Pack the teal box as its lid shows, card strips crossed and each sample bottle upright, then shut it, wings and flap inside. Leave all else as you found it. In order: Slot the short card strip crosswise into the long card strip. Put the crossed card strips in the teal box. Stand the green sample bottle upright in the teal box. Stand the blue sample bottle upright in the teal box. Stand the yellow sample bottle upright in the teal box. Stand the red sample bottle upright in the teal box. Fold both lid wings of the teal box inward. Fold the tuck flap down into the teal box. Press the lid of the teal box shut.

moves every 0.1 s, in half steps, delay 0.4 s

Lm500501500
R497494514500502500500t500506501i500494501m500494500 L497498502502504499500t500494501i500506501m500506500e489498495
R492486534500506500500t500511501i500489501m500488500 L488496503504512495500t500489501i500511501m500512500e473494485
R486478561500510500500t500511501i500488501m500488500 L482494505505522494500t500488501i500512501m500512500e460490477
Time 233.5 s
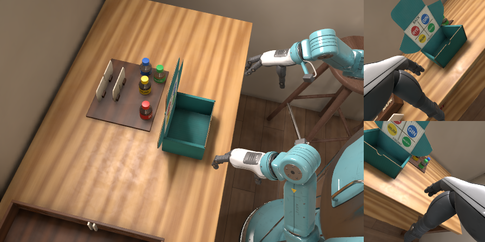C559 R587715420500600500410500543096t515488623i521606624m504606625e666707432 L558715339500600500590500457096t515512623i521394624m504394625e599721286

R484472579500514500500t500512500i500488500m500488500 L479492505508528490500t500487500i500512500m500512500e456486472
R484464591500516500500t500512500i500489500m500488500 L481490501509532489500t500488500i500511500m500512500e454484468
R484460593500518500500t500512500i500489500m500488500 L484488499509532489500t500496500i500502500m500502500e456484464
R485460595500518500500t500512500i500489500m500488500 L488488496509534489500t500484500i500509500m500506500e458482463
R488460596501518502500t500511500i500489500m500488500 L488484493509534489500t500497500i500504500e460478462
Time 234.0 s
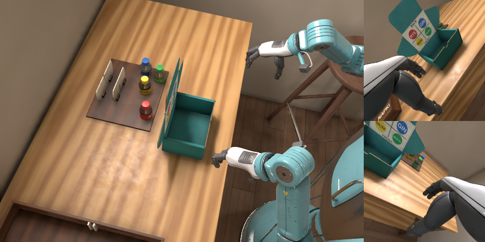C559 R585711429500600500412500548080t515499624i521593626m504594625e665705434 L556714340503600503585498447079t515500624i521407626m504406625e594719283

R488462593501518502500t500510500i500488500m500488500 L492480488509534489500t500489499i500507499e461476461
R489462590502516499500t500509500i500494500m500495500 L496478483509534489500t500504500i500499500e463474460
R490466577502514499500t500503500i500495500m500495500 L498476482509534489500e463474457
R493474561503512501500t500503500 L498474479509534489500e465470459
R496484537501508502500t500502499i500496499m500498499 L501470477509532489500e466468458
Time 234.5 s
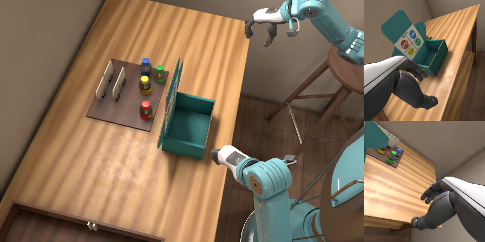C559 R581701454500600499421500561044t515517624i521576626m504575625e660697441 L552710339515599508565496424054t515486625i521418626m504416625e583715274

R499494516t501511498i500492498m500496499 L504470473509532489500e469468458
Rt500502500i500498500m500499500 L505472475508528490500e475470466
Rt500507499i500496499m500497500 L505478479506522491500e480476475
Rt499496501i500504501m500501501 L504486488504514495500e488484486
L501494494
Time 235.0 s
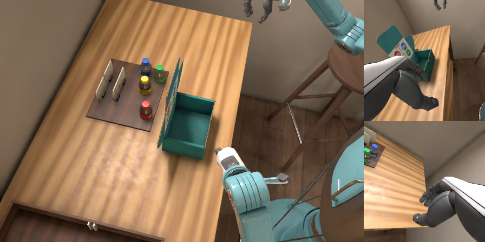C559 R579695469500600500427500569030t515523624i521568625m504569625e655689445 L552704335526596509541498409057t515489625i521417626m504417625e573707263

Rt500496501m500502500
hold
hold
B500499501
B503494508
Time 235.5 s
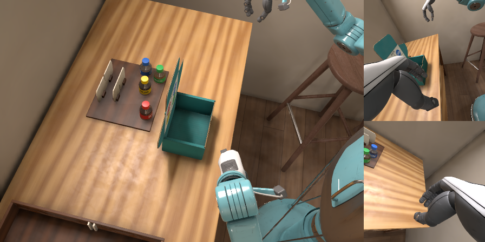C559 R579695469500600500427500569026t515526624i521567625m504568626e655689445 L553699330533594509525500403057t515489625i521417626m504417625e569702257

B509486520
B515476533
B521466546
B525459556
B529454564
B533450570
B535447574
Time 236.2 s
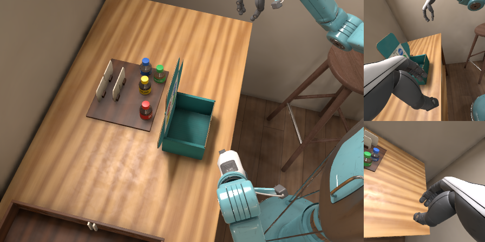C559 R573694470500600500425500566028t515525624i521568625m504568625e648690451 L553699330532594510529500404057t515489625i521417626m504417625e572702259

B535447575
B534448573
B532451569
B528456563
B524462554
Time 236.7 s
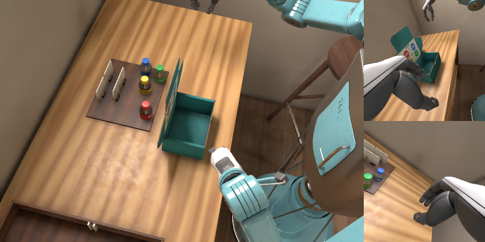C559 R536694475500600500411500546028t515525624i521568625m504568625e611689474 L549699334529594517551500414057t515489625i521417626m504417625e585702269

B519469543
B514478531
B508487517
hold
hold
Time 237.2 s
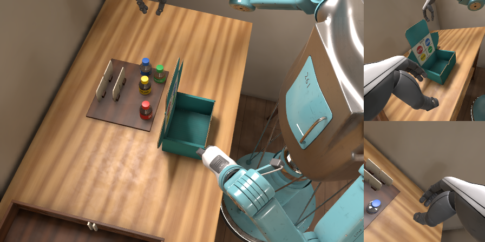C559 R492695468500600500402500520028t515525624i521568625m504569625e569689488 L543699337523594525573500431057t515489625i521417626m504417625e595702283

hold
R500500500
hold
hold
hold
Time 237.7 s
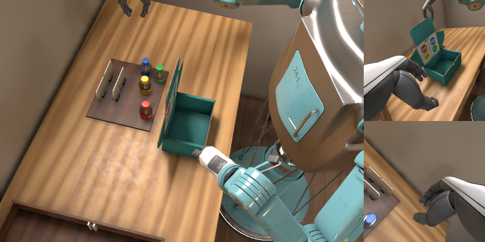C559 R483695465500600500401500514028t515525624i521568625m504569625e558689489 L542699337522594526577500436057t515489625i521417626m504417625e596702286

Re501494509
Re505476528
Re509460542
Re510452546
Re508450543
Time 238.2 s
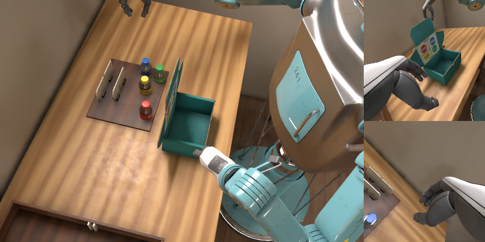C559 R483695465500600500401500514028t515525624i521568625m504569625e558690489 L542699337522594526577500436057t515489625i521417626m504417625e596702286

Re507450539
Re508458529
hold
hold
hold
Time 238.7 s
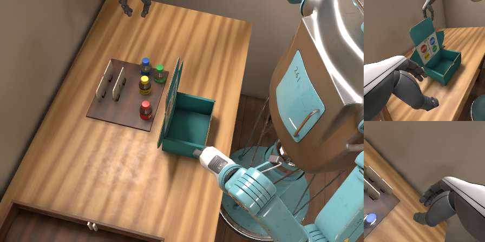C559 R483695465500600500401500514028t515525624i521568625m504569625e560680499 L542699337522594526577500436057t515489625i521417626m504417625e596702286

hold
hold
R494514480503500501500t500503500i500497500m500498500
R485528457506500501500t500505499m500499500
R478542433510500500500t501511497i500493498m500497499
R472548420510502500500t500502500i500499500m500499500
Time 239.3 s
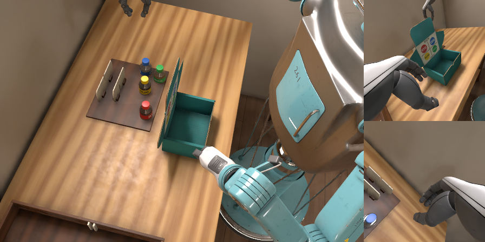C559 R483695465500600500401500514028t515525624i521568625m504569625e561675502 L542699337522594526577500436057t515489625i521417626m504417625e597702286

R470554414513502501500t500505499i500496499m500498500
R470554409513500501500t500508498i500494498m500497499
R470556409513500501500t500496501i500502501m500499501
R471556411511502502500m500500501
R470554414511502502500m500501501
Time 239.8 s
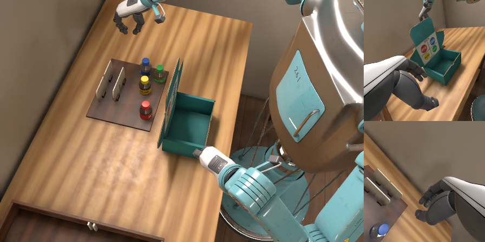C559 R478704451500600506401499515018t516532623i521563625m504566625e554680493 L542699337522594526577500436057t515489625i521417626m504417625e597702286

R471550418511500502500i500502500e474504419
R478542433508500502500
R483530451506500501500
R492516474
hold
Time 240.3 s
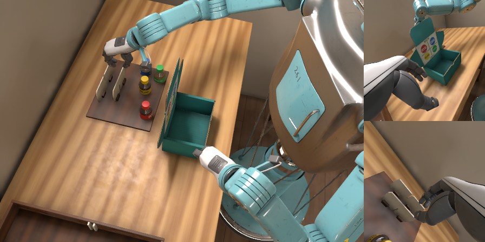C559 R470718428500598517401497516021t515529624i521565626m504565626e545686470 L542699337522594526577500436057t515489625i521417626m504417625e597702286

hold
hold
R500514500
R498530501t500503500i500497500m500497500
R498536501i500499500m500499500
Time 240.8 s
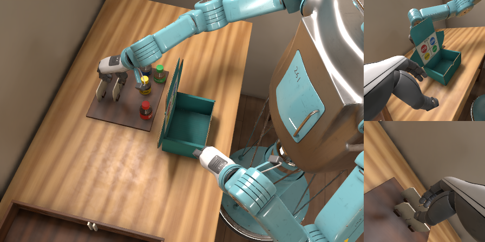C559 R467724419499598521401496516022t515528624i521565625m504565626e542685459 L542699337522594526577500436057t515489625i521417626m504417625e596702286

R500532500501500502500t500509498i500495499m500497499
R502528499t500501500i500499500m500499500
R502526499t500506498i500496499m500497499
R500516500t500499501i500500501m500498501
Rt500503499i500498499m500499499
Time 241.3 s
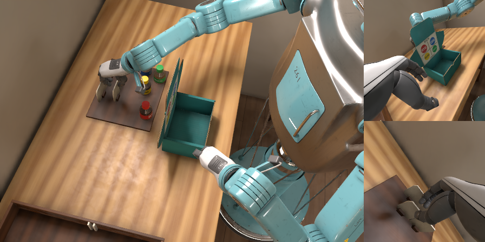C559 R467729420499598521401496516018t516531624i521564625m504564625e543687458 L542699337522594526577500436057t515489625i521417626m504417625e596702286

Rt501509498i500494498m500497499
Rt500499500i500499500m500499500
Rt500503499i500497500m500498500
Rt499498502i500500502m500497501
Ri500498501m500496501
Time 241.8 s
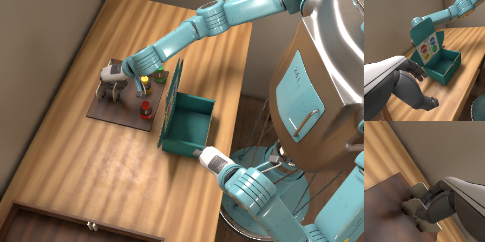C559 R467734420499598522401495516010t516536623i521560625m504561625e544689458 L542699337522594526577500436057t515489625i521417626m504417625e596702286

Rt499500501i500497500m500496500
Rt500504501i500494500m500495500
Rt500504500m500495500
Rt500501500m500499500
R500502500t501509496i499495497m500498498
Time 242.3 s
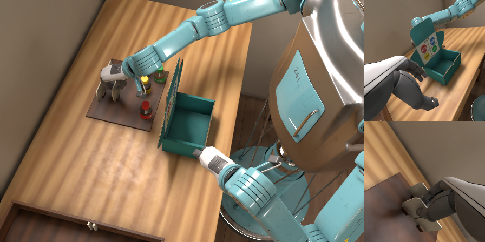C559 R467733420499598521401495516004t515537624i521557626m504556626e544689458 L542699337522594526577500436057t515489625i521417626m504417625e596702286

Rt502516493i499491495m500496497
Rt502520491i499489494m500495497
Rt502518493
R500490500i499488495m501494497
R500472500
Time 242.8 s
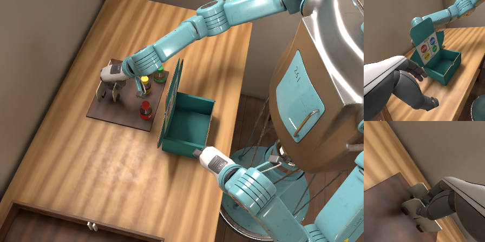C559 R467734420499598521401495516000t515539624i521553626m504553625e544689458 L542699337522594526577500436057t515489625i521417626m504417625e596702286

R500454500
R500444500500498500500
R500442500500490500500
R500448500500478500500
R499460503500470500500e496482537
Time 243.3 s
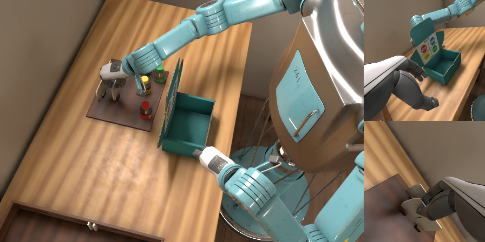C559 R467731420498598521401495516000t515541624i521553625m505553625e544688458 L542699337522594526577500436057t515489625i521417626m504417625e596702286

R499472503500464500500
R501482504500462500500
R501488504499462498500
R499490503499462498500
R498492504500462500500
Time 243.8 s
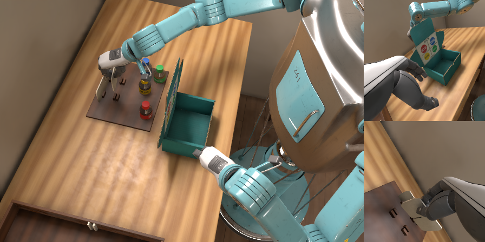C559 R466717420494598521400495499000t515541624i521553625m505553625e542684463 L542699337522594526577500436057t515489625i521417626m504417625e596702286

R499494506500462500500
R499494506500462500500
R499496506500462500500
R499496506500462500500
R499498506499462498500
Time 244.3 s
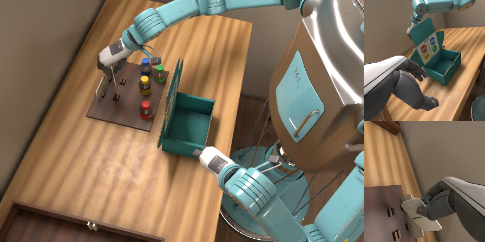C559 R466714421488598518407495464000t515541624i521553625m505553625e543682472 L542699337522594526577500436057t515489625i521417626m504417625e596702286

R499498506499462498500
R499500506500462500500
R497498507500462500500
R496498508500462500500
R496500508500462500500
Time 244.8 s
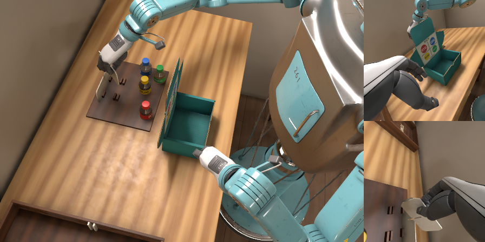C559 R466713422483598513425495435000t515541624i521553625m505553625e545680478 L542699337522594526577500436057t515489625i521417626m504417625e596702286

R495502511500462500500
R495502513500460500500
R493502515500462500500
R493502515500462500500
R495502513500466500500
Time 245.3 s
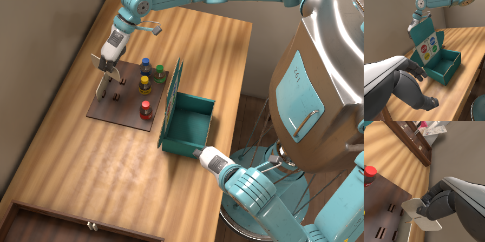C559 R465713423480598507448495415000t515541624i521553625m505553625e544678480 L542699337522594526577500436057t515489625i521417626m504417625e596702286

R495502513501474502500
R496502508501482502500
hold
R498500501502498499500
hold
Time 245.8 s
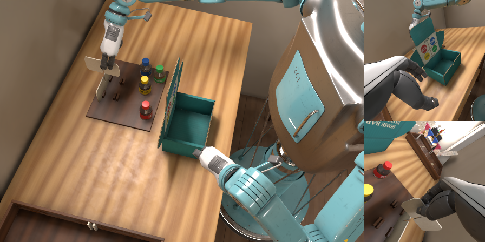C559 R463713427479598498482494402000t515541624i521553625m505553625e541675475 L542699337522594526577500436057t515489625i521417626m504417625e596702286

hold
R501508502497506502500
R503514501493508505500
R504518502493508505500
R501518502
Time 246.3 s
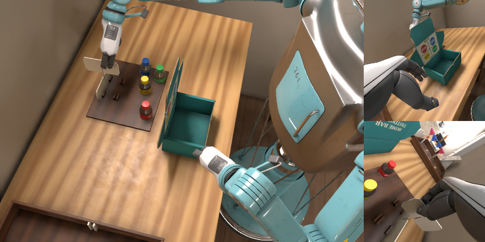C559 R463714428479598498488495401000t515541624i521553625m505553625e540673473 L542699337522594526577500436057t515489625i521417626m504417625e596702286

R500520500498502501500
R500522500
R500524500
R500530500
R500536500
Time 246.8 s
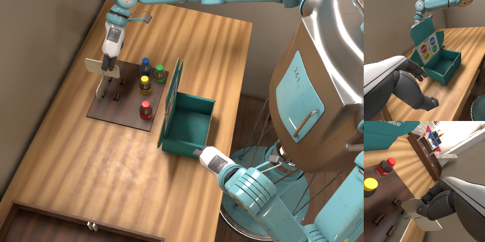C559 R463717428476597496483491402000t515541624i521553625m505553625e542677476 L542699337522594526577500436057t515489625i521417626m504417625e596702286

R500538500
R500538500
R500538500e502506492
R500534500
R500524500t501513495i499491496m500495498
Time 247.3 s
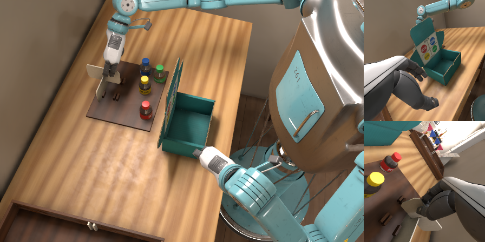C559 R463725428476597495483491402000t515541624i521553625m505553625e543680475 L542699337522594526577500436057t515489625i521417626m504417625e596702286

R500514500t500505499i500497499m500498500
Rt500499500i500501500m500501500
R500500500t500499500i500501500m500501500
Rt500499500i500502500m500502500
Rt500498500i500502500m500503500
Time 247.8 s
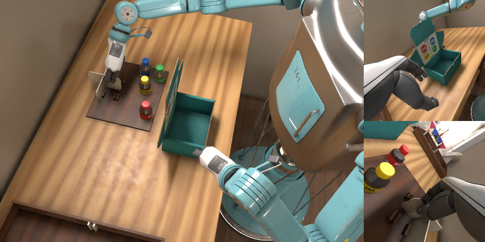C559 R463734428476597495483491402000t515540624i521553625m505553625e544682472 L542699337522594526577500436057t515489625i521417626m504417625e597702286

Rt500495500i500506500m500506500
Rt500494500i500505500
Rt500496500
hold
Rm499501500
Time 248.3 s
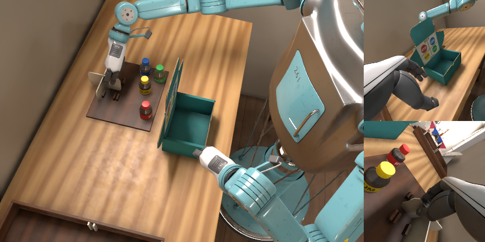C559 R463734428476597495483491402004t515537624i521556625m505556625e544682472 L542699337522594526577500436057t515489625i521417626m504417625e596702286

hold
hold
hold
hold
R500474500t500495500i500504500m500504500
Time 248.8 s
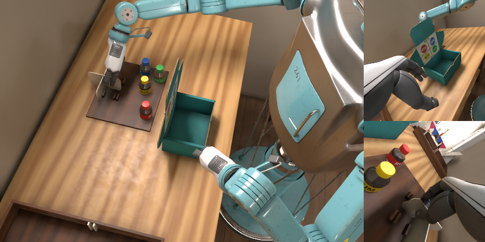C559 R463734428476597495483491402013t515533624i521561625m505561626e544682472 L542699337522594526577500436057t515489625i521417626m504417625e596702286

R500450500500502500500
R497444499497512499500
R499458498496524498500t500499500
R499474498497532495500
R499486498495536496500
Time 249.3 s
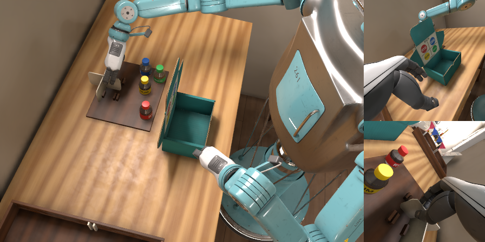C559 R463730428476597495482491402017t515531624i521563625m504563625e544682473 L541699337522594526577500436057t515489625i521417626m504417625e596702286

R499492498495538496500
R499494498495538496500
R497494499495538496500
R496496498495538496500
R496496498495536496500e502498506
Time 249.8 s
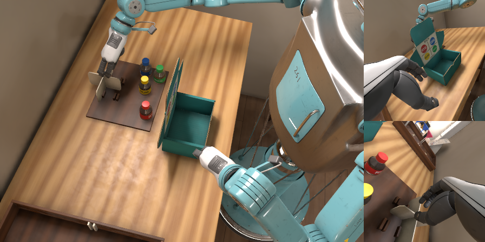C559 R463722428477597498462489408022t515528624i521565625m504565626e546681479 L542699337522594526577500436057t515489625i521417626m504417625e597702286

R496498498495536496500
R496498498495538496500
R498500497495538496500
R496500498495538496500
R495500496495538496500
